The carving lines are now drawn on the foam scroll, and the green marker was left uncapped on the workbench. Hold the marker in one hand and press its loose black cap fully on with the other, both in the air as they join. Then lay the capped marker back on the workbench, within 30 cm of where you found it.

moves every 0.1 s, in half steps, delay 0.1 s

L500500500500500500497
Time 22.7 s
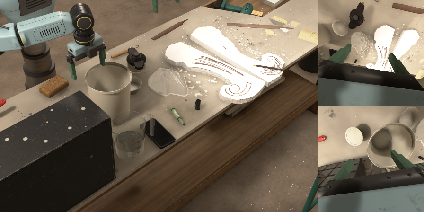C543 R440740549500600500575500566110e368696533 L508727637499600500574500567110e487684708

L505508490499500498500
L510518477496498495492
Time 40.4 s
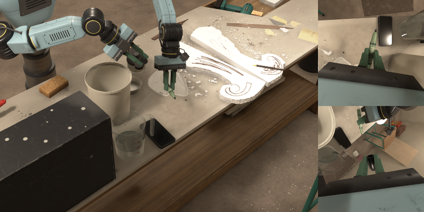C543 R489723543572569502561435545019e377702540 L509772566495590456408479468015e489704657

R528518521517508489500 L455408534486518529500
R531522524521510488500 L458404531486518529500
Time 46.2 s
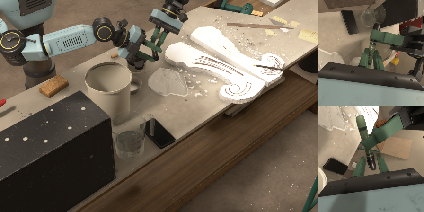C543 R500733563584554508552417517039e381714547 L494734574457574448416446492015e493697674

hold
hold
R492494497
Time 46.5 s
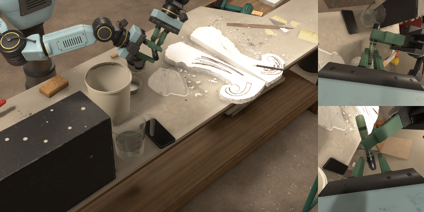C543 R500733563584554508552417517040e381714547 L494734574457574448416446492015e493697674

R477484490
R463474476
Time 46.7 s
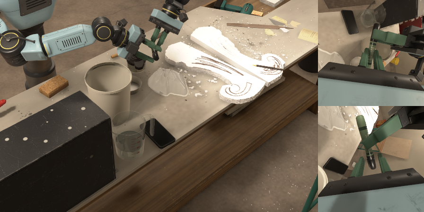C543 R499732563584554508552417517040e381714546 L495734575457574448416446492015e493697674

R450466459e461494460
R450468442e454494458 L505510496501498497500
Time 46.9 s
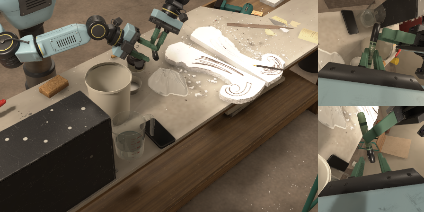C543 R494728560584554507552416517040e378713543 L494734574457574448416446492015e493697674

R462478429501500502500e462496468 L512528491503496492500
R475486430e472494477 L521550483508492486500
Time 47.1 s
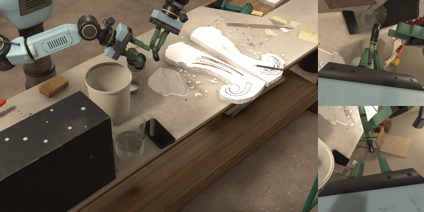C543 R488725553584554507552417517040e372713538 L495736574459575448416447491015e493696674

R485492446 L532570477510488481500e499504470
R491494465 L537584473512484476500e497504465
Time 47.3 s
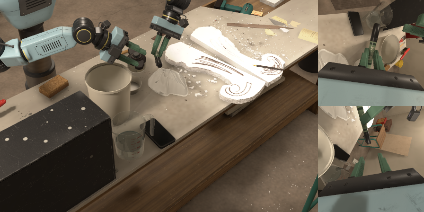C543 R486724546583555507553417517040e369712536 L498742572465579449413453486015e492697672

R497498486 L542592471515482473500
L545596472515482473500
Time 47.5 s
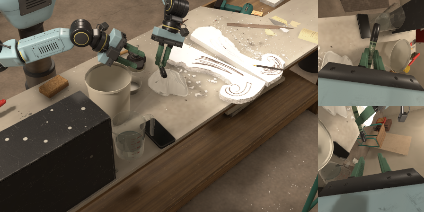C543 R485723543583555507553417517040e367712535 L502752569476584451410462479015e492698668

L546596469515482473500
R500500500 L544594470515482473500
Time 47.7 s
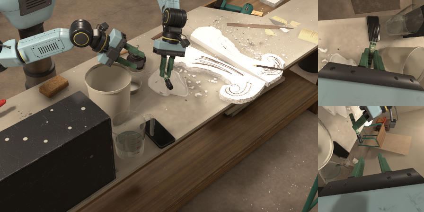C543 R485723543583555507553417517040e367712534 L507762565488588455408472471015e490700662

L542594471515484473500
L539590474513484473500
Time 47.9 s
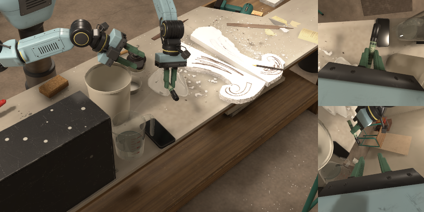C543 R485723543583555507553417517040e367712535 L512773562499591459408484464015e488703655

L533584481511486479500
L523576487507492484500
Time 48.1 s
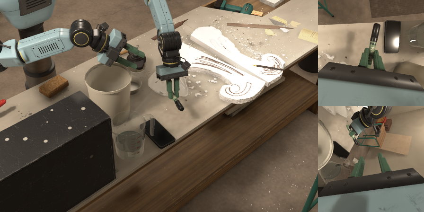C543 R485723543583555507553417517040e367712534 L515783559510593464409494459015e485707647

L512570493503496492500
L505560496
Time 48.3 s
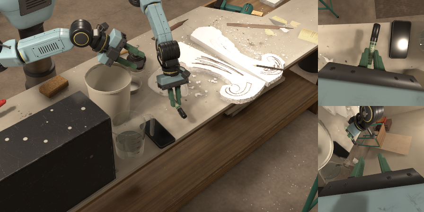C543 R485723543583555507553417517040e367712535 L518791558515593466410499457015e481712641

L502548499499498498500
L500534500
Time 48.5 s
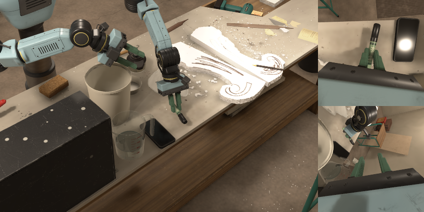C543 R485723543583555507553417517040e367712534 L518797558516593467410499456015e478717638

L500522500
L498514501
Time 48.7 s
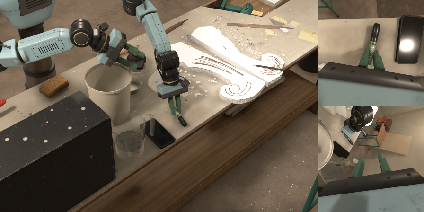C543 R485723543583555507553417517040e367712534 L518800558516593466410500456015e476719637

hold
hold
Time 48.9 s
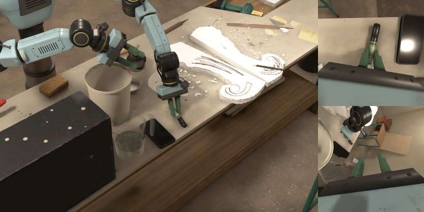C543 R485723543583555507553417517040e367712534 L518801558517593466410500456015e475720636

L501504502503500501521
hold
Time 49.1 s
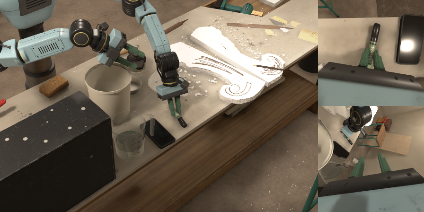C543 R485723543583555507553417517040e367712534 L518801558517593466410500456015e475720637

hold
hold
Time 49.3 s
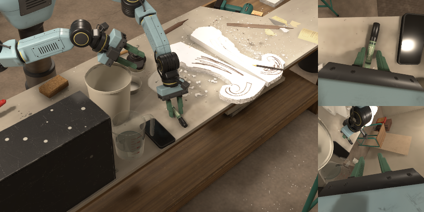C543 R485723543583555507553417517040e367712534 L518802558516593467410500456036e475721636

L498496501
L498482501
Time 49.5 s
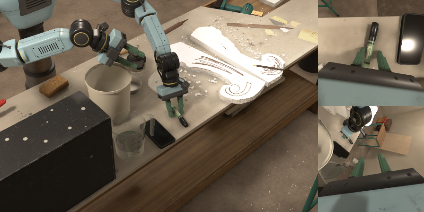C543 R485723543583555507553417517040e367712534 L518801558516593467410500456036e475721636

L498464505
L497446510
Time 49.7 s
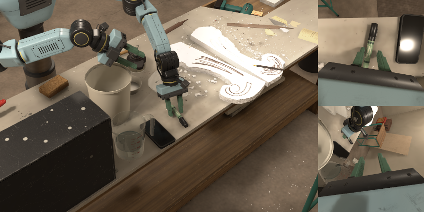C543 R485723543583555507553417517040e367712534 L518799558516593467410500456036e476720637

L494434511
L492428512
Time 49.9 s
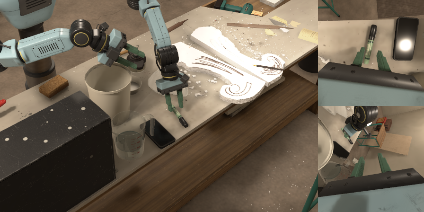C543 R485723543583555507553417517040e367712534 L517792559516593467410500455036e480715640

L492430512e523446532
L495442510e516456524
